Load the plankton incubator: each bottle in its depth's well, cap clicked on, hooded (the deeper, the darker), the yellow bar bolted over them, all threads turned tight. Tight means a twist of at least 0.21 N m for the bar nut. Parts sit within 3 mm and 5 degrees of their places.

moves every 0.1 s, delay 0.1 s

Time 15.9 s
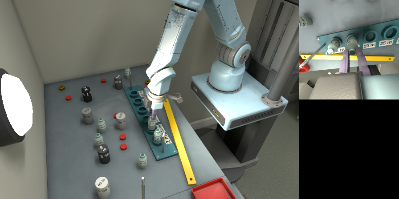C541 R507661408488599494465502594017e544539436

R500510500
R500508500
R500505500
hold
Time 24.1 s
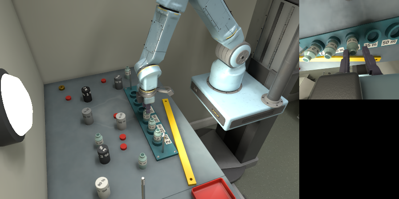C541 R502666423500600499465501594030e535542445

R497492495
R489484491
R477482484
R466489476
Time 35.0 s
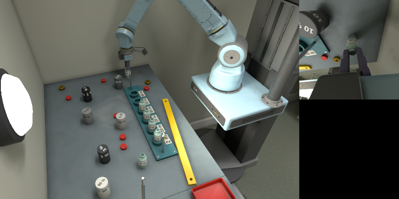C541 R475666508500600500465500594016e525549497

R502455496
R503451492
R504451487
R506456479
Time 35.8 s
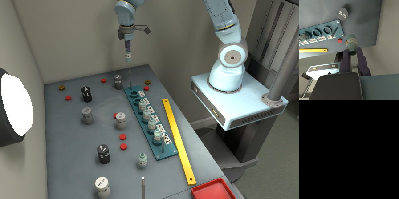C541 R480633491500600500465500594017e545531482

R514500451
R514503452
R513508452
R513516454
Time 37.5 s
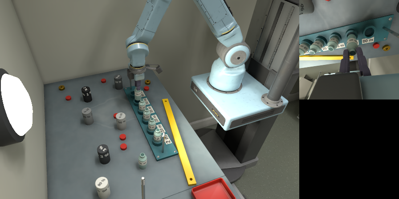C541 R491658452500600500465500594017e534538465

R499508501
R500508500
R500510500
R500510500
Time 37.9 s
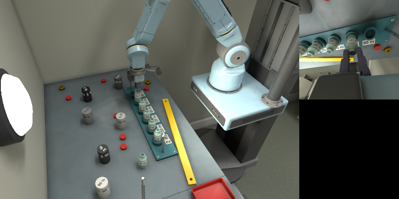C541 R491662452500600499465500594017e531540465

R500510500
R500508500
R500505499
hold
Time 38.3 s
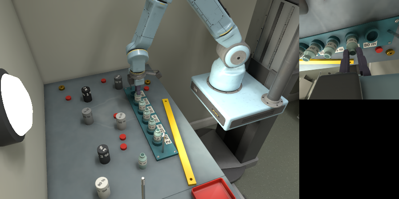C541 R491666452500600499465500594017e529542464

hold
hold
R500500501500500500513
hold
R500500500
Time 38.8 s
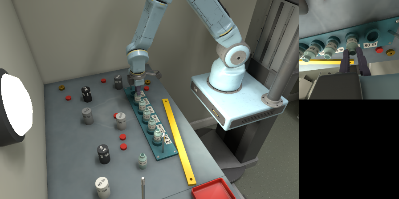C541 R491666452500600499465500594020e529542464

hold
hold
R500498499
R501495497
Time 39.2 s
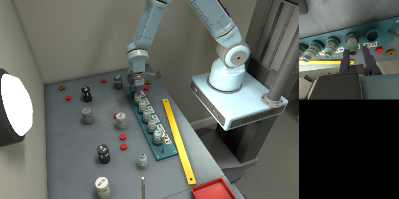C541 R491666452500600500465500594030e529542464

R501487491
R502482483
R503486468
R504493455e505499478
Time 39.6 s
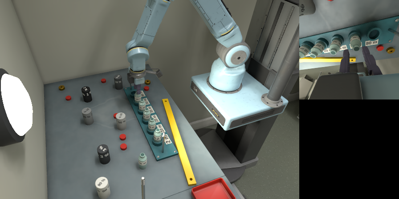C541 R492660446500600500465500594030e533539460

R504498448
R504499449
R505499448
R505499449
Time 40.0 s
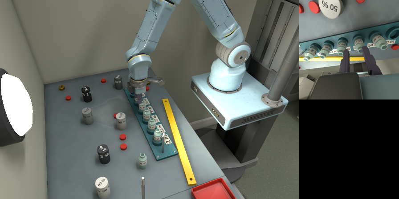C541 R493659424500600500465500594030e535541448

R505500450
R504500449
R504499449
R504499449
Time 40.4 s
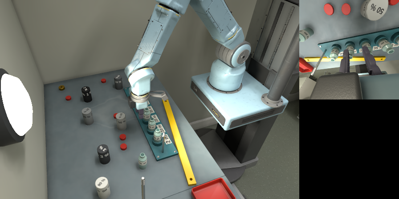C541 R495659402500600500465500594030e536545435

R505500448
R505501449
R504501451
R504503453
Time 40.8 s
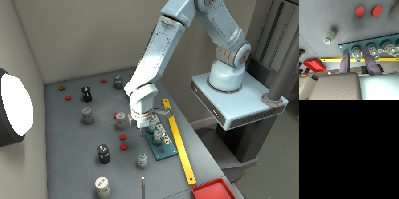C541 R497659380500600500465500594030e538551422

R503508465
R502511481
R500507492
hold
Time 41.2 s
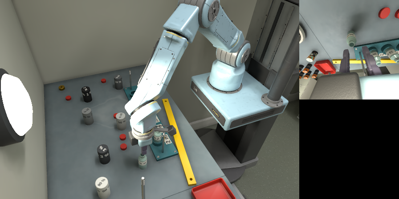C541 R498662367500600500465500594030e538557415

hold
hold
hold
R500507501
R500513501
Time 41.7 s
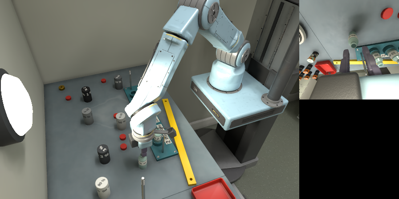C541 R498662367500600500465500594030e537557415

R500515500
R500512500
R500509501
R500505502
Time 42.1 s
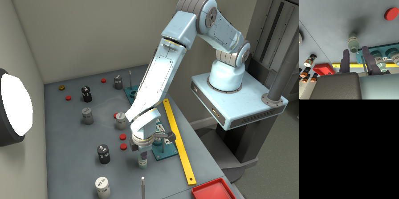C541 R498668367500600500465500594030e536560414

R500502502
hold
hold
hold
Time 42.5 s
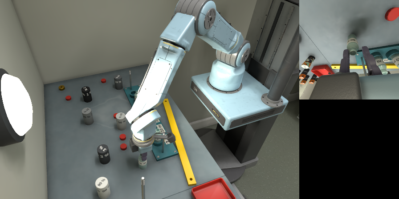C541 R498669368500600500465500594030e535560414

R500500500500500500484
hold
hold
hold
R500500500500500500494
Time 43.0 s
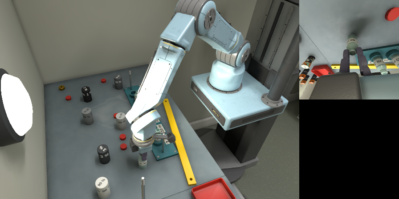C541 R498669368500600500465500594017e535560414

hold
R499491501
R499476503
R499465513
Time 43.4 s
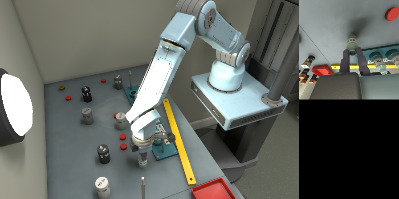C541 R498666368500600500465500594017e537558415

R497462527
R495466540
R494475548
R493482552
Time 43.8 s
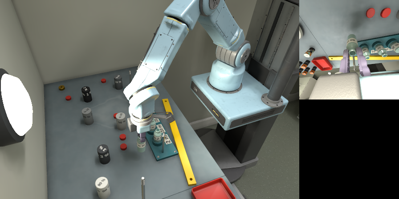C541 R497651381500600500465500594017e540545429

R493486553
R493489553
R493491555
R493492556
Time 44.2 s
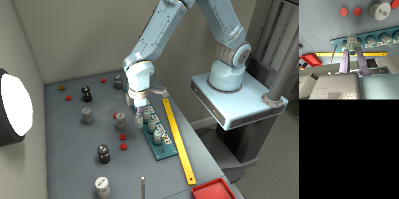C541 R494646404500600499465500594017e542538443

R493492555
R493491554
R493491554
R493492555501500500500
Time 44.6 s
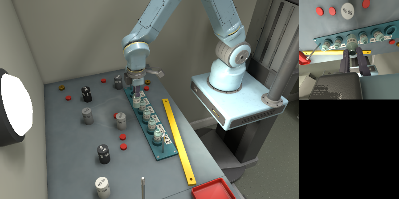C541 R491642428500600499465501594017e544533456

R493494555
R493499553
R493506555
R494518549
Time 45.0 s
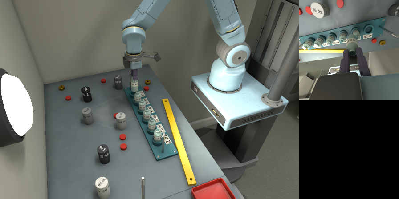C541 R487641451500600500465500594017e544532466

R495532538
R496537524
R498534512
R500523503
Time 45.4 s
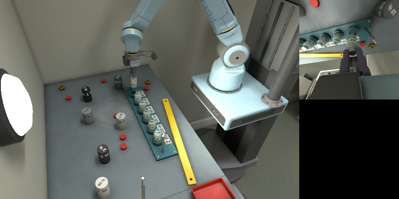C541 R486654466500600500465500594017e534538471

R500510500
hold
hold
hold
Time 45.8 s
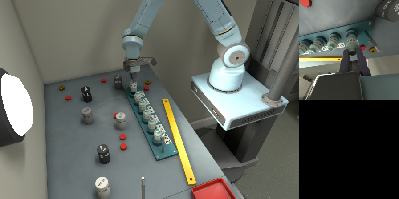C541 R486658466500600500465500594017e532539471

R500503499499500500500
R499506499
R499508500499500500500
R500508500
R501510500
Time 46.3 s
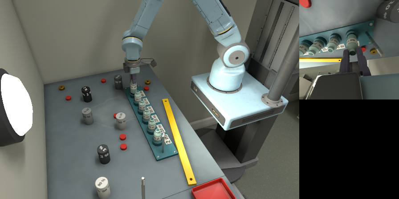C541 R485661466500600499465501594017e530541472

R500511500
R500510500
R500507500
R500504500
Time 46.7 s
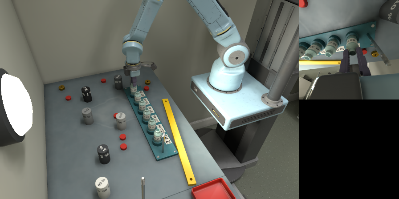C541 R486665466500600499465501594017e527543472

hold
hold
R500500500500500500521
hold
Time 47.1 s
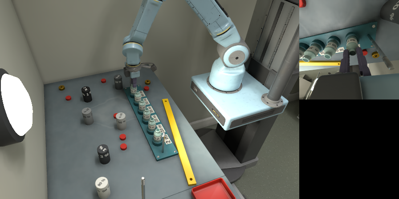C541 R486666466500600499465501594017e527543472

hold
hold
hold
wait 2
R501498499
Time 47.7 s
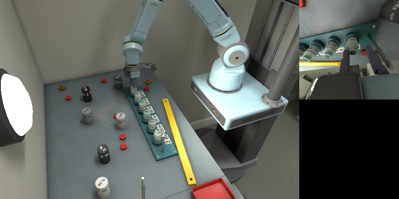C541 R486666466500600499465501594038e527543472

R501494498
R500483498
R497471499
R489461500500499501500
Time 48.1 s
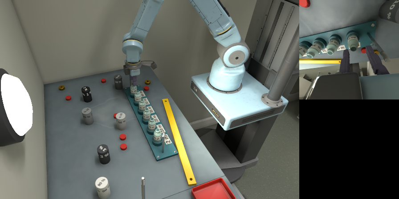C541 R485659465500600499465501594038e532539472

R479461499499497502500
R465479499499495502500
R454498498499493503500
R448510497498492504500
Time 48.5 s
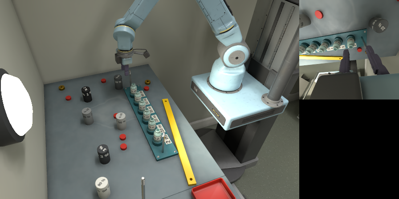C541 R471649465496600497459501591038e531540473

R448512498498493505500
R448513499498493505500
R449514497498493505500
R448513497497493505500
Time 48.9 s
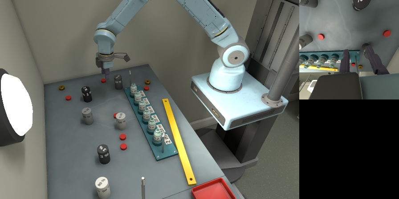C541 R449654464490599493449501586038e518552476

R448513498497493505500
R448514498498493504500
R448514498498493504500
R449516497497493505500
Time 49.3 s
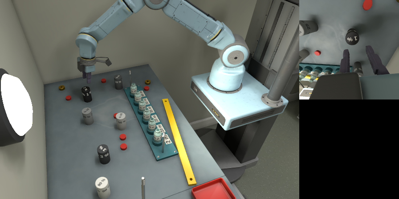C541 R427660463486598489440501580038e505569478

R453517498497493505500
R459522498498494504500
R465528497498496503500
R476530498498497502500
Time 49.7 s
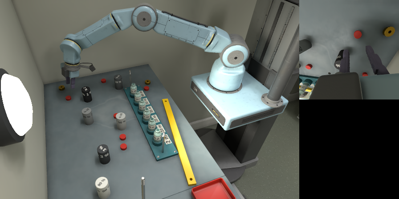C541 R409669462482597484433500574038e496592477

R488528499
R496520500
R499509500
hold
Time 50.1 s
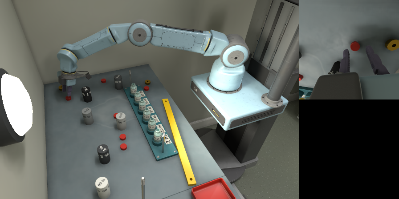C541 R406677462481597482432500573038e493602477

hold
R500502500
R500507499
R500512499
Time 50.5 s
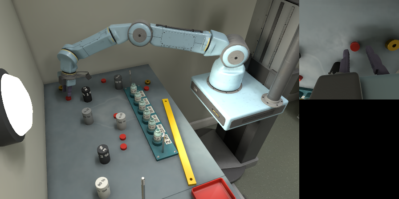C541 R406678462481597482432500574038e493603477

R500514499
R500513500
R499510500
R498508501
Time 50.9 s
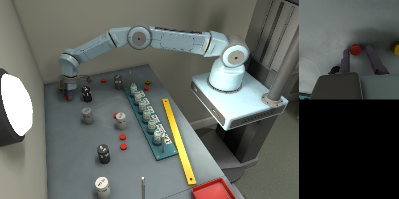C541 R406684461481597482432500574038e493607476

hold
hold
hold
R500500500500500500480
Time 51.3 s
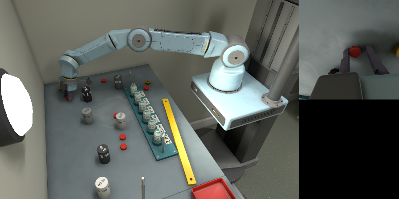C541 R406684462481597482432500573038e492608476

hold
hold
hold
hold
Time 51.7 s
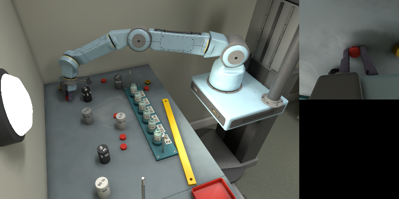C541 R406684462481597482432500573025e492608476

hold
R501492500
R502477499500500500490
R508463495
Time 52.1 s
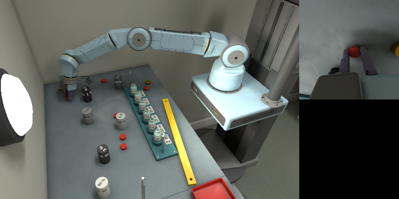C541 R406680462481597482432500574024e493604476

R518459489500502500500
R528463483500503500500e518440502
R536472477500504500500e521443500
R540482474500504499500e522450494
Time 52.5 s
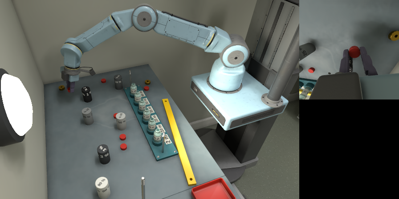C541 R417665455480596483435500576024e500580477

R543488471500504499500e522456487
R545493470500504500500e522460484
R546496470500505500500e522466481
R546497470500505499500
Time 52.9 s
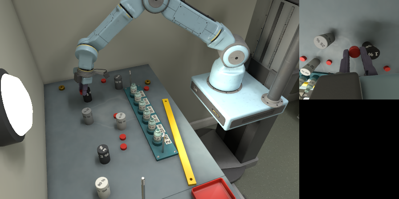C541 R436661442478596485441500581024e510563470

R546498470500504499500
R545498471500504500500
R546497470500505500500
R545497470500505499500
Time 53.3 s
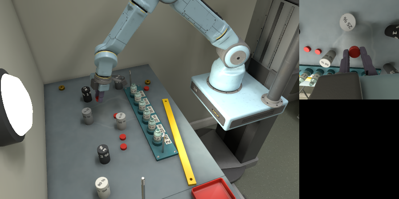C541 R456660430477596486447500585024e520551460

R546497470500505499500
R545498471500504500500
R545497470500504500500
R544497470500505500500
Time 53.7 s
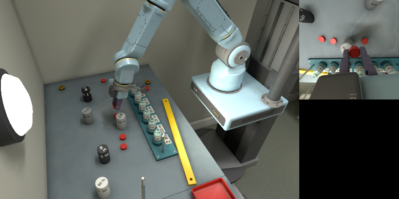C541 R475658417477596488453500588024e531544447

R546497470500505499500
R546498470500505499500
R545498471500504500500
R545498471500504500500
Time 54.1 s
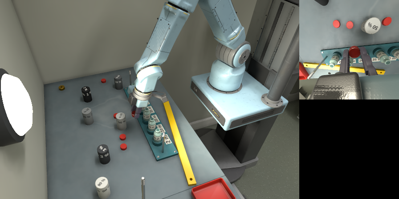C541 R495657404476597489459500591024e546539434

R545499471500505500500
R539503474500504500500
R526508482500502500500
R514510491500501499500
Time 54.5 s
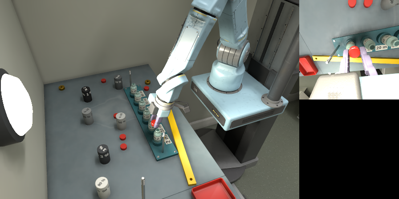C541 R511658394475596491465500594024e558539423

R506506496
hold
hold
R499503501
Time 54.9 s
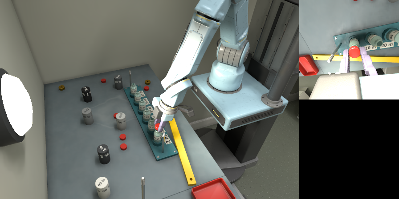C541 R513660393476597491465500594024e559539422

R498507501501500499500
R499508501
R500508500
R501509500
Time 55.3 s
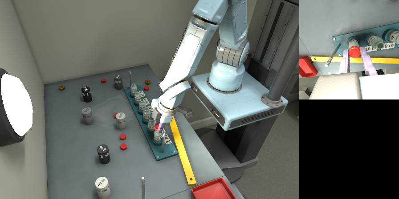C541 R512663393477597492465500594024e557541420

R500509500
R500509500
R500510500
R500511500
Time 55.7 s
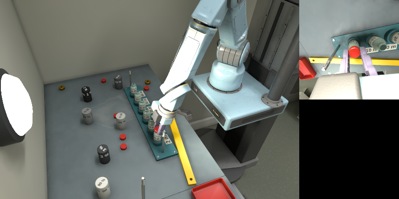C541 R512665393476597492465499594024e556543418

R500509500
R500504500
R500498501
R500497501
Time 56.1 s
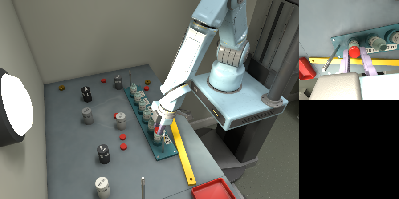C541 R512665393476597492465499594024e556542419

R500497500
hold
hold
R500501500
R500502500
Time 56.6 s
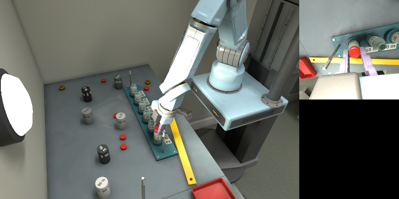C541 R512664393477597492465500594024e556542419

hold
hold
hold
R500500500500500500513
hold
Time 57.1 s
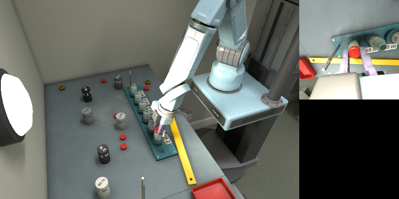C541 R512665393477597492465500594024e556542419

hold
hold
R501499499
R501497498
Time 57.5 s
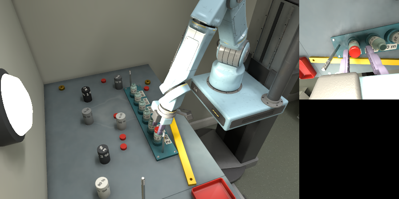C541 R512665393477597492465500594037e556542419

R499490498500499500500
R494479498500497499500
R485482498502491497500
R472497497504483493500e468507514
